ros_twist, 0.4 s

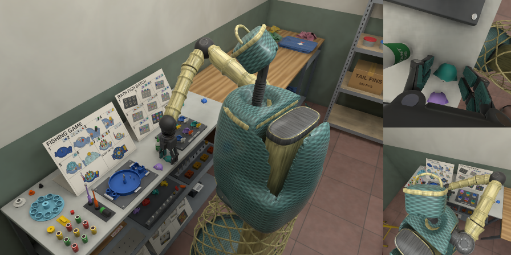R 422 177 15, 0 0 -100, -98 -20 0, 68. Camera -512 903 1137, 57 -55 -61, -67 -74 3

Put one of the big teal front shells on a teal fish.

twist: {linear: {x: 0.001, y: 0.000, z: -0.001}, angular: {x: 0.00, y: 0.00, z: 0.00}}
gripper: {position: 0.051}
